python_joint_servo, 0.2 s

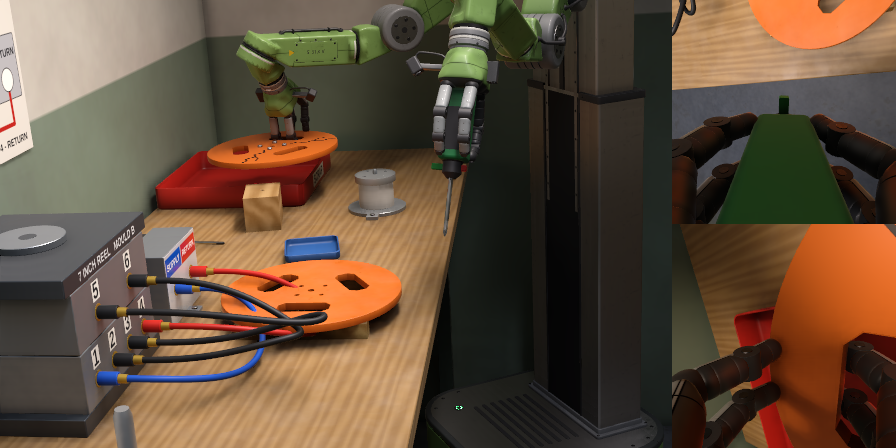R joints 4 -7 55 45 85 154 57, 417 -336 122, -40 -43 -81, 56 59 -59, 23, tips 19 -9 143, 18 30 145, -18 32 145, -18 -11 145. L joints 42 -18 68 72 40 -118 49, 444 523 251, 31 28 -91, -56 -71 -42, 35, tips 19 25 146, 18 -26 146, -18 -25 146, -18 24 146. Torso joints 808. Base. Camera 1109 1875 617, -31 -90 -30, -93 35 -7
right.servo_j([0.072, -0.120, 0.964, 0.793, 1.484, 2.681, 0.991])
right.gripper.move(0.023)
right.move_thumb(0.019, -0.009, 0.143)
right.move_index(0.018, 0.030, 0.145)
right.move_middle(-0.018, 0.032, 0.145)
right.move_ring(-0.018, -0.011, 0.145)
left.servo_j([0.735, -0.317, 1.179, 1.253, 0.697, -2.062, 0.852])
left.gripper.move(0.035)
left.move_thumb(0.019, 0.025, 0.146)
left.move_index(0.018, -0.026, 0.146)
left.move_middle(-0.018, -0.025, 0.146)
left.move_ring(-0.018, 0.024, 0.146)
torso.move(0.808)
base.move(0.000, 0.000, 0.000)

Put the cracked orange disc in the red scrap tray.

right.servo_j([0.174, -0.046, 0.948, 0.726, 1.488, 2.740, 1.043])
right.gripper.move(0.008)
right.move_thumb(0.018, 0.017, 0.126)
right.move_index(0.018, -0.013, 0.126)
right.move_middle(-0.018, -0.014, 0.124)
right.move_ring(-0.018, 0.032, 0.112)
left.servo_j([0.736, -0.319, 1.181, 1.255, 0.700, -2.065, 0.853])
left.gripper.move(0.020)
left.move_thumb(0.018, -0.011, 0.128)
left.move_index(0.018, 0.023, 0.117)
left.move_middle(-0.018, 0.023, 0.117)
left.move_ring(-0.018, -0.023, 0.118)
